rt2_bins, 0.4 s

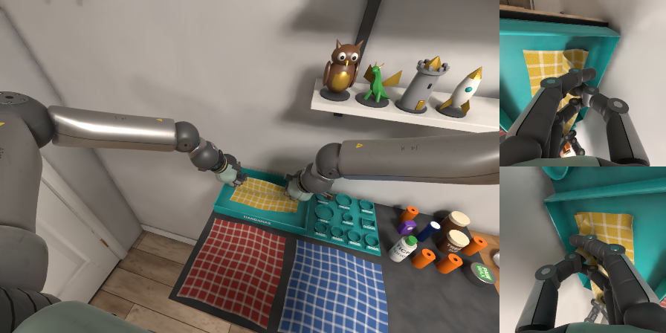R 641 30 83, 52 20 -83, -85 13 -51, 0, tips 0 0 143, 23 -8 143, 0 12 150, -23 -6 143. L 637 230 84, 53 -20 -82, 85 13 52, 0, tips 0 -3 142, 23 8 142, 0 -15 150, -23 8 143. Base. Camera 134 28 650, 69 22 -69, 31 -95 0

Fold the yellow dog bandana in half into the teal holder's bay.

0 123 127 124 128 132 130 255 128 128 128 128 128 128 128 128 128 128 128 128 123 128 124 128 135 126 255 128 128 128 128 128 128 128 128 128 128 128 128 128 128 128
